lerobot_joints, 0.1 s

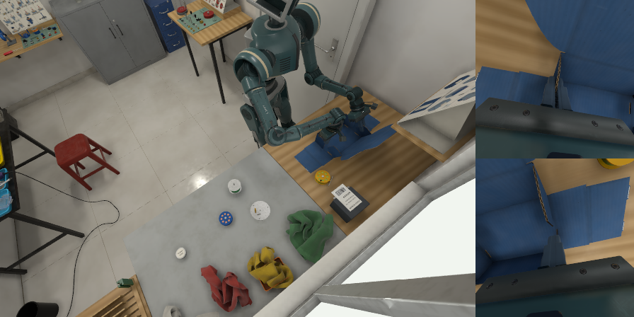R joints 54 27 -71 94 59 -92 77, 445 -99 77, 0 1 -100, -28 -96 -1, 0. L joints 18 0 -18 91 3 -72 3, 559 97 62, 57 -15 -81, -27 -96 -1, 2. Torso joints 470. Base. Camera 601 -867 1116, -40 33 -86, 77 63 -11
{"right_j1.pos": 54.1, "right_j2.pos": 27.4, "right_j3.pos": -71.4, "right_j4.pos": 94.0, "right_j5.pos": 59.1, "right_j6.pos": -91.6, "right_j7.pos": 77.2, "right_grip.pos": 0, "left_j1.pos": 17.9, "left_j2.pos": -0.2, "left_j3.pos": -18.0, "left_j4.pos": 90.9, "left_j5.pos": 2.9, "left_j6.pos": -71.6, "left_j7.pos": 3.3, "left_grip.pos": 2, "t1.pos": 469.8, "forward.pos": 0.0, "left.pos": 0.0, "turn_left.pos": 0.0}

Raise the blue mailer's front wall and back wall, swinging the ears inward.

{"right_j1.pos": 53.8, "right_j2.pos": 27.4, "right_j3.pos": -71.6, "right_j4.pos": 93.9, "right_j5.pos": 59.1, "right_j6.pos": -91.4, "right_j7.pos": 77.1, "right_grip.pos": 0, "left_j1.pos": 15.3, "left_j2.pos": 0.4, "left_j3.pos": -18.1, "left_j4.pos": 92.3, "left_j5.pos": 2.4, "left_j6.pos": -67.2, "left_j7.pos": 3.4, "left_grip.pos": 0, "t1.pos": 469.4, "forward.pos": -0.2, "left.pos": 0.0, "turn_left.pos": 0.0}
